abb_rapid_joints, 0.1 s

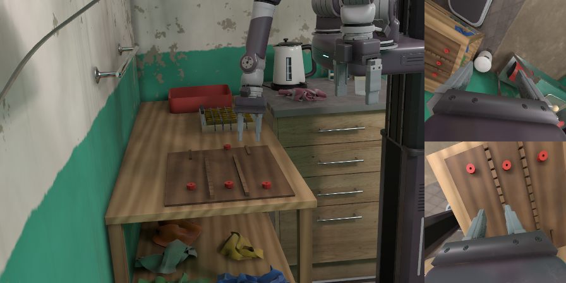R joints -33 32 64 65 68 10 65, 386 70 120, 12 27 -95, 99 -15 8, 42. L joints 63 -3 39 115 0 29 -42, 186 435 317, -1 0 -100, -35 94 0, 94. Torso joints 923. Base. Camera 560 1507 571, -4 -95 -30, -100 6 -6
T_ROB_R: MoveAbsJ [-33.4,31.9,64.1,65.4,67.5,10.2,65.1], vmax, fine, tool0;
T_ROB_R: g_MoveTo 41.7;
T_ROB_L: MoveAbsJ [62.7,-2.9,39.4,114.6,-0.4,29.1,-41.8], vmax, fine, tool0;
T_ROB_L: g_MoveTo 94.0;
Set_torso [922.8];
Set_base [0.0,0.0,0.0];

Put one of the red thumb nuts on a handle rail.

T_ROB_R: MoveAbsJ [-39.7,38.5,56.1,64.7,68.1,11.7,71.2], vmax, fine, tool0;
T_ROB_L: MoveAbsJ [62.7,-2.9,39.4,114.6,-0.3,29.1,-41.9], vmax, fine, tool0;
